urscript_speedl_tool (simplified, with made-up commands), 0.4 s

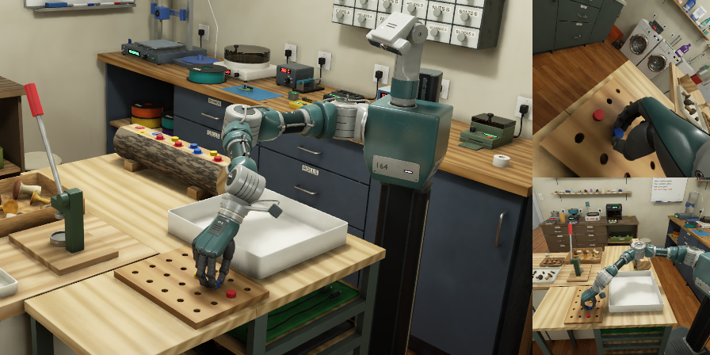R -63 770 1429, 0 100 2, -60 1 -80, 15, tips 15 32 124, 24 61 125, 6 62 125, -10 40 62, -21 39 56. Base. Camera 800, 2 34 94, 100 -6 0

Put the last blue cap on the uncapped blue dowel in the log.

speedl(in_tool([-0.007, -0.004, -0.076, 0.00, 0.00, 0.00]), a=5)
rq_move(255)
set_thumb([0.000, 0.003, 0.000])
set_index([-0.002, -0.004, 0.001])
set_middle([0.000, -0.004, -0.002])
set_ring([0.001, 0.002, -0.006])
set_little([-0.002, -0.001, -0.003])
set_base([0.000, 0.000, 0.000])
